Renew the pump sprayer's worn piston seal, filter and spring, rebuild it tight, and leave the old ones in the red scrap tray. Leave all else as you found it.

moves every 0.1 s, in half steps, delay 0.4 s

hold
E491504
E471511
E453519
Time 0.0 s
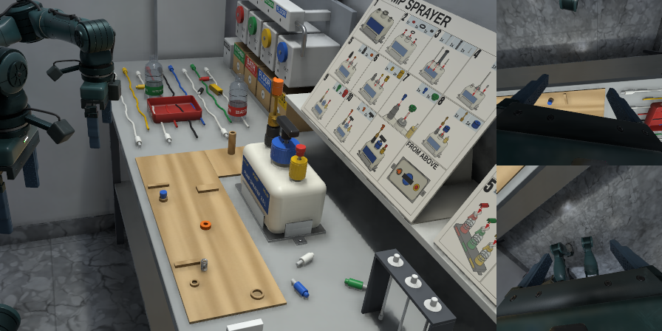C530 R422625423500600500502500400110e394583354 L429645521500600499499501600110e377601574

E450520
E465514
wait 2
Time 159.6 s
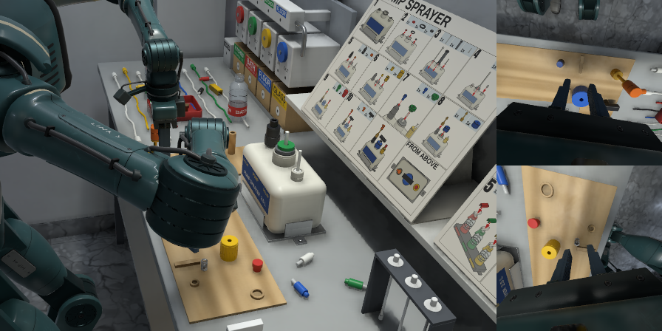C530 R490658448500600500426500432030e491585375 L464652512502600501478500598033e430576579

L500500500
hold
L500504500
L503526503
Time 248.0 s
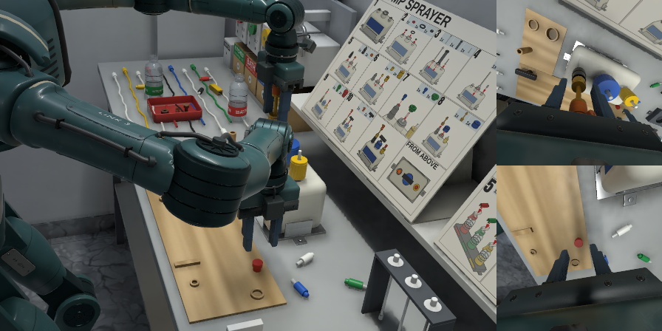C530 R517658451500600500593500536040e494583382 L523628520501600500559500419045e454572549

L500500500500388500500e500498500
L500500500500388500500
L500500500500388500500
L500500500500388500500e500498500
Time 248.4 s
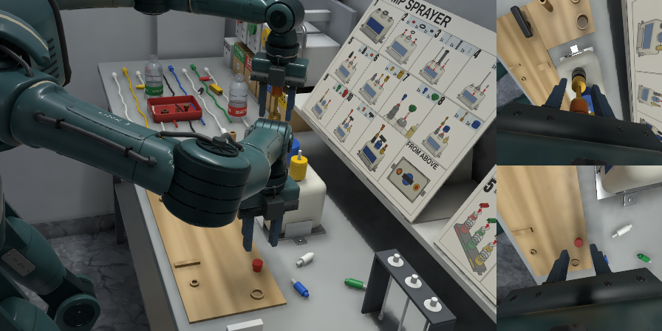C530 R517658451500600500593500536040e494583382 L523628520501600500598499478045e454572549

L500500500501388498500
L500500500501390498500
L500502500500390500500e500500500
L500500500500388500500
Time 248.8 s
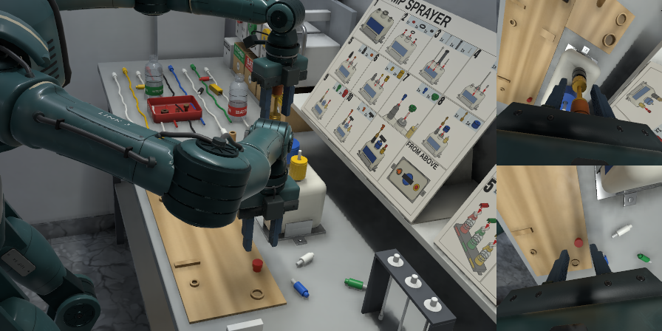C530 R516658451500600500593500536040e494583382 L523628520500600500576500565045e454573549

L500500500501388498500
L500500500501388498500e499500502
L500500500500388500500
L500500500500388500500
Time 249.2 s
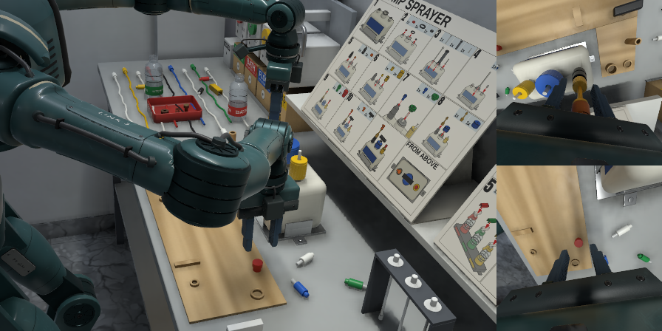C530 R516658451500600500593500536040e494583382 L523628520500600500504500600045e454572549

L500500500501390498500e499498504
L500500500501388498500
L500500500501388498500
L500502500501388498500e499498504
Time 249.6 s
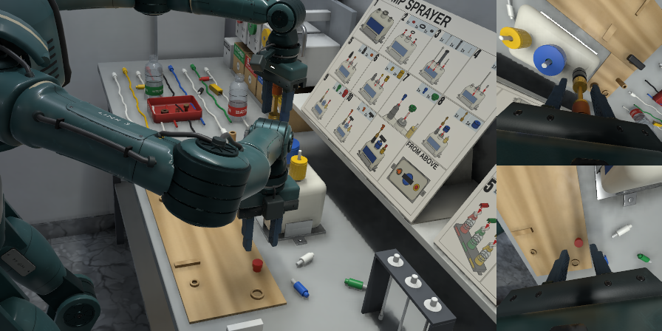C530 R516658451500600500593500536040e494583382 L523628520499600500429499570045e454572549

L500500500499388497500
L500500500498388499500
L500500500500398500469
L500500500500436500500
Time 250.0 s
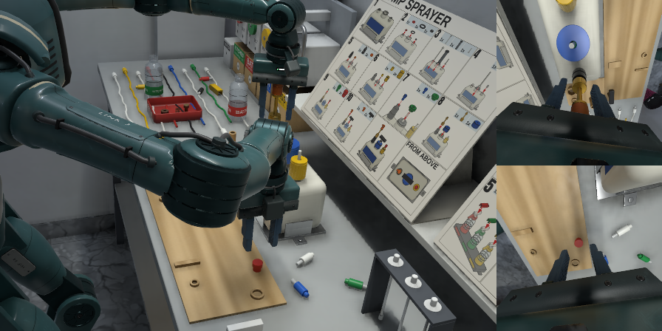C530 R516658451500600500593500536040e494583382 L523628520500600500400500495045e454573549

L500500500500476500500
hold
hold
hold
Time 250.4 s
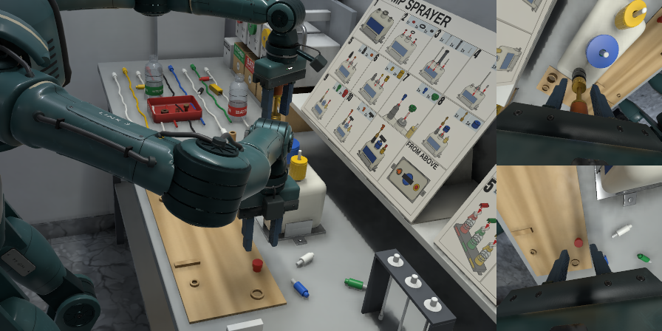C530 R517658451500600500593500536040e494583382 L523628520500600500431500427039e454573549

hold
hold
L501500498501546498500e499492504
L501500498501592498500
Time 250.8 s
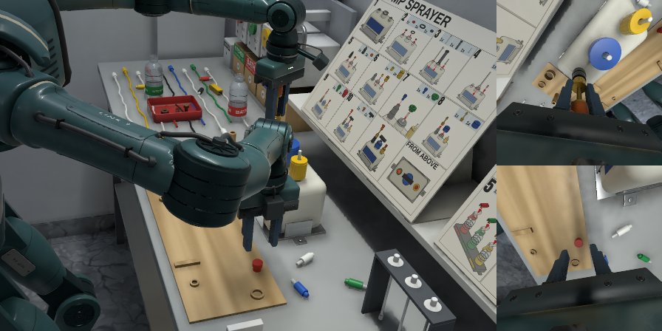C530 R517658451500600500593500536040e494583382 L523628520499600499435499424025e454573549

L501500498500610500500
L500500500500610500500
L500500500500612500500e499496504
L500500500500612500500
